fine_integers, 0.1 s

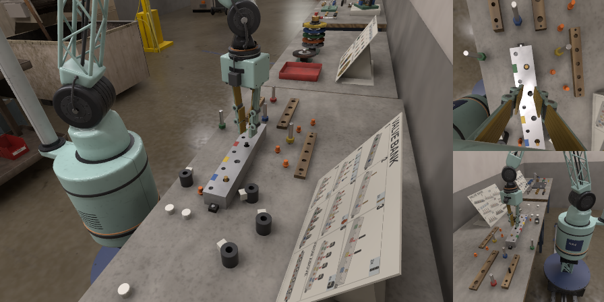R 225 -453 108, 0 0 -100, -26 -97 0, 31. Base. Camera -501 -730 582, 73 36 -59, 40 -92 -7
22511,-45336,10753,31112,-4150,45,3079,0,0,0

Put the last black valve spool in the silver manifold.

28124,-43998,12753,31158,-4130,25,3079,22,0,1
